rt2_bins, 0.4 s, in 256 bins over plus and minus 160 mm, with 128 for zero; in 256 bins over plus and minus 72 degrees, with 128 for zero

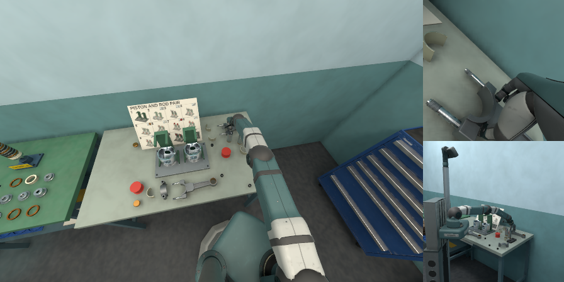R 609 558 22, 2 -2 -100, 68 73 0, 25, tips 14 19 124, 16 75 125, 6 44 65. Base. Head 40 55. Camera -4 221 841, 44 37 -82, 64 -77 0

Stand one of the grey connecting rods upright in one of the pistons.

0 145 130 157 142 142 101 228 128 128 128 128 128 128 128 129 127 128 128 128 128 128
